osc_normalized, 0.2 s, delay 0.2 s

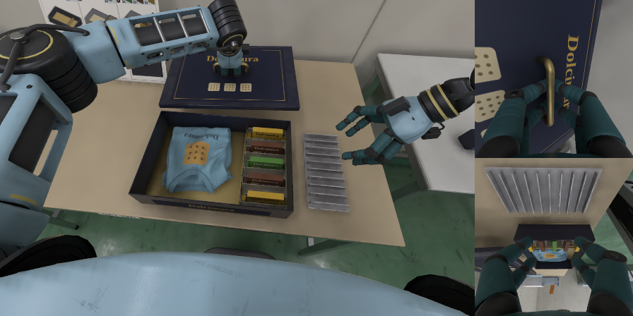R 390 -217 171, 0 54 -84, -100 -1 0, 60, tips 18 -38 131, 19 38 131, -19 38 131, -19 -38 131. L 671 78 147, 60 4 -80, 80 6 60, 0, tips 19 0 127, 19 -9 131, -19 -9 130, -19 0 127. Base. Head 6 60. Camera 121 5 535, 49 5 -87, 10 -100 0

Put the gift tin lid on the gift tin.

[0.000, 0.000, 0.000, 0.000, 0.000, 0.000, -0.08, 0.000, 0.000, 0.000, 0.000, 0.000, 0.000, 0.000, 0.000, 0.000, 0.000, 0.000, 0.000, -0.188, 0.006, 0.005, 0.000, -0.010, -0.016, 1.00, 0.000, 0.000, 0.000, 0.000, 0.000, 0.000, 0.000, 0.000, 0.000, 0.000, 0.000, 0.000, 0.000, 0.000, 0.000, 0.000, 0.000]
